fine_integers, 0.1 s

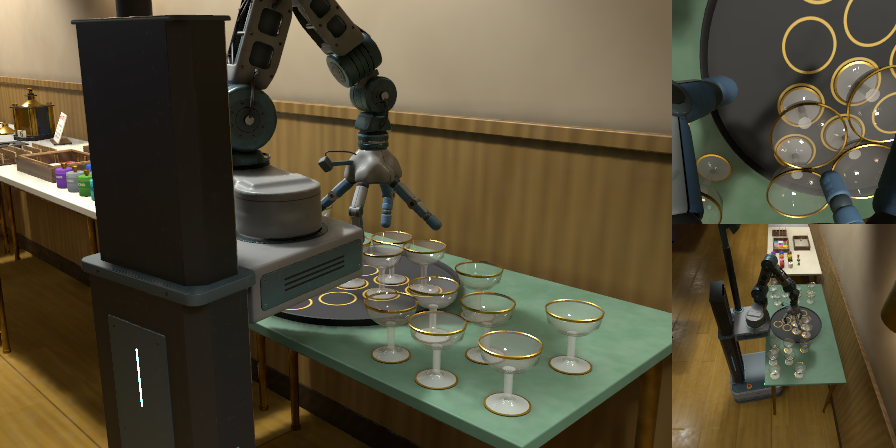R 368 37 858, 0 0 -100, 98 19 0, 105, tips 0 -62 158, 130 0 132, 0 62 157, -130 0 132. Base. Camera -729 -753 1227, 75 61 -26, 62 -78 -2
36820,3744,85843,-19946,-24264,-80,10547,0,-6241,15762,13008,0,13187,0,6205,15747,-13008,0,13187,0,0,0

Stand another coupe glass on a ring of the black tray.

34217,-1102,86137,-21902,-22545,55,10537,0,-6279,15733,13038,0,13172,0,6191,15744,-13040,0,13170,11,0,0
